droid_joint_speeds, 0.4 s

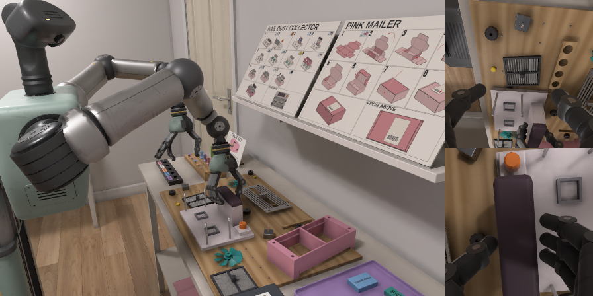R joints 113 -17 -131 71 -74 35 -10, 534 5 93, -3 -34 -94, -100 1 3, 47, tips 0 -34 145, 23 32 147, 0 32 147, -23 31 146. L joints 123 59 -117 117 -72 23 -32, 470 258 174, 0 -24 -97, 100 -1 0, 74, tips 0 47 145, 23 -102 129, 0 -45 147, -23 -103 129. Torso joints 663. Base. Camera 145 -936 614, 35 88 -32, 92 -39 -4

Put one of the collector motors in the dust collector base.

[0.09, 0.02, 0.04, 0.03, -0.05, 0.05, -0.03, 0.62, 0.000, 0.000, 0.000, 0.000, 0.000, 0.000, 0.000, 0.000, 0.000, 0.000, 0.000, 0.000, 0.00, 0.00, 0.00, 0.00, 0.00, 0.00, 0.00, 0.41, 0.000, 0.000, 0.000, 0.000, 0.000, 0.000, 0.000, 0.000, 0.000, 0.000, 0.000, 0.000, 0.000, 0.000, 0.000, 0.000]
